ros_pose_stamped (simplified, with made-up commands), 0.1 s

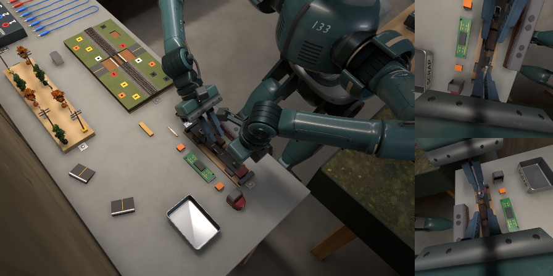R 462 108 81, -13 69 -71, 98 19 0, 17. L 444 194 74, 3 -17 -98, -98 -17 0, 5. Camera 745 473 789, -31 -44 -84, -85 53 4
right_pose: {position: {x: 0.4618, y: 0.1076, z: 0.0811}, orientation: {x: -0.590, y: -0.711, z: -0.243, w: 0.295}}
right_gripper: {position: 0.0172}
left_pose: {position: {x: 0.4436, y: 0.1935, z: 0.0736}, orientation: {x: 0.763, y: -0.640, z: 0.067, w: 0.058}}
left_gripper: {position: 0.0049}

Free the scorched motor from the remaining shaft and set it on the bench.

right_pose: {position: {x: 0.4869, y: 0.1081, z: 0.0871}, orientation: {x: -0.590, y: -0.711, z: -0.244, w: 0.295}}
right_gripper: {position: 0.0135}
left_pose: {position: {x: 0.4436, y: 0.1935, z: 0.0735}, orientation: {x: 0.763, y: -0.640, z: 0.067, w: 0.058}}
left_gripper: {position: 0.0061}
